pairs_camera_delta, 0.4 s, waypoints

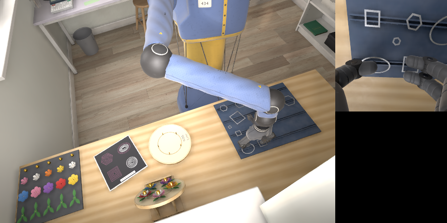R 424 152 1060, 17 50 85, 94 -34 1, 47, tips 0 -36 158, 15 34 160, -15 34 160. Base. Camera 1848, -13 -52 -84

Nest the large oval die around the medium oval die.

position x=+3 y=+10 z=+17 rotation rx=-0.1 ry=+0.2 rz=-0.1 grip=-1 thumb thumb_x=+0 thumb_y=+0 thumb_z=+0 index index_x=+0 index_y=+0 index_z=+0 middle middle_x=+0 middle_y=+0 middle_z=+0
